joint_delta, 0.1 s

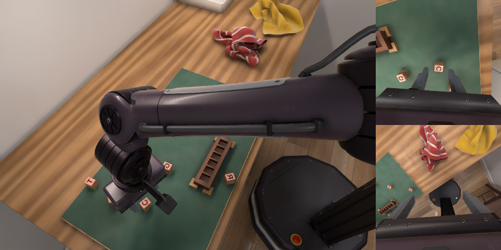R joints 162 -9 -134 83 -28 77 -162, 438 70 342, 0 0 -100, 0 -100 0, 110. L joints 25 123 -63 89 -57 30 85, 209 684 68, 0 0 -100, -20 98 0, 44. Torso joints 632. Base. Camera 5 696 604, 49 -31 -82, -53 -85 0

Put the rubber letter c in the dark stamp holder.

L501493494497506496500500 B500500500
